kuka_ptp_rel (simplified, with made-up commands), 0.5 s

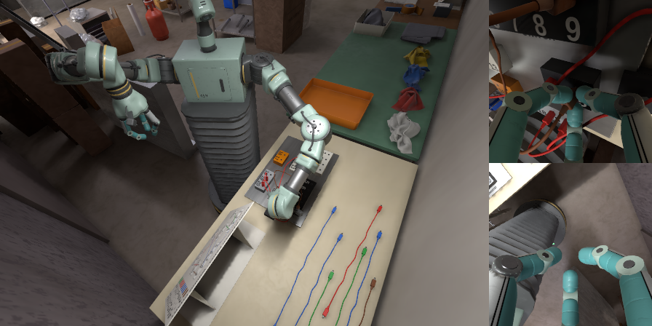R joints 123 29 -89 96 -106 130 -66, 436 -124 467, 0 0 -100, -1 -100 0, 23, tips 0 -20 147, 17 10 146, -17 9 146. L joints 82 39 -112 71 -103 111 -5, 431 306 64, -57 -4 -82, 82 5 -57, 9, tips 0 16 147, 11 0 142, -11 0 143. Torso joints 439. Base. Camera 887 306 947, -58 -16 -80, -13 99 -10

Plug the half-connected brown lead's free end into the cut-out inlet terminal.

R: PTP_REL {A1 0.01, A2 0.05, A3 0.03, A4 0.08, A5 0.01, A6 0.01, A7 0.05}
R: GRIP(23.0)
L: PTP_REL {A1 -0.06, A2 0.03, A3 0.00, A4 0.01, A5 -0.01, A6 -0.08, A7 0.03}
L: GRIP(7.8)
L: SET_thumb({thumb_x 0.0, thumb_y 4.2, thumb_z 0.6})
L: SET_index({index_x 22.8, index_y -11.3, index_z 13.3})
L: SET_middle({middle_x -21.4, middle_y -10.3, middle_z 12.7})
